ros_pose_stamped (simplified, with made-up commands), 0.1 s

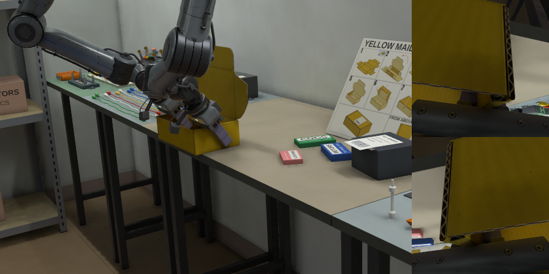R 265 -1 846, 55 -17 -82, 30 95 1, 14. L 326 215 847, 55 -16 -82, 28 96 0, 13. Base. Camera -969 -1135 1327, 69 67 -27, 68 -73 -7
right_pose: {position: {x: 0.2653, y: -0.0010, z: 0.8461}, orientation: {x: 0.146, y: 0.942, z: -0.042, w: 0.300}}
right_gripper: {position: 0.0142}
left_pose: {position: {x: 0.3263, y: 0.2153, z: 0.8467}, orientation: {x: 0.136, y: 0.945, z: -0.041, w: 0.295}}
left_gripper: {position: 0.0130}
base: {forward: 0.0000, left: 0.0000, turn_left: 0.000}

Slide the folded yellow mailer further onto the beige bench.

right_pose: {position: {x: 0.2669, y: -0.0023, z: 0.8468}, orientation: {x: 0.148, y: 0.934, z: -0.049, w: 0.320}}
right_gripper: {position: 0.0301}
left_pose: {position: {x: 0.3259, y: 0.2159, z: 0.8442}, orientation: {x: 0.138, y: 0.941, z: -0.043, w: 0.306}}
left_gripper: {position: 0.0040}
